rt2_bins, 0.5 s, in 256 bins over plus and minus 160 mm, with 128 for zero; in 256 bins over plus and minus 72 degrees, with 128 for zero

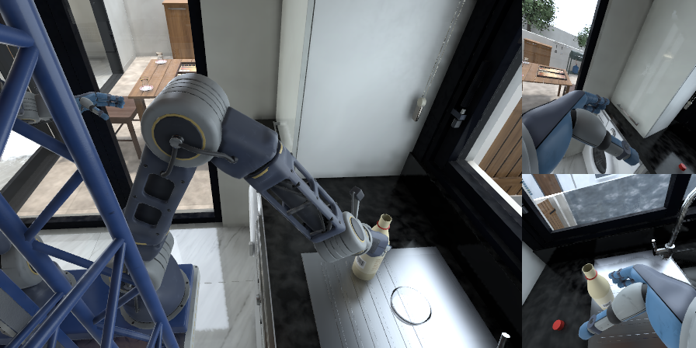R 260 -642 249, 80 -13 -58, -37 -87 -32, 81, tips 13 -10 103, 18 89 104, 3 90 105, -11 90 102. L 649 23 382, -13 -94 -32, -99 15 -3, 81, tips 13 10 103, 18 -89 104, 3 -89 105, -11 -90 102. Camera -169 -352 796, 76 -7 -64, -7 -100 2

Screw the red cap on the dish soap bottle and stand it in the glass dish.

0 118 95 90 109 116 148 0 128 128 128 128 128 128 128 128 128 128 128 128 128 128 128 128 128 128 0 128 128 128 128 128 128 128 128 128 128 128 128
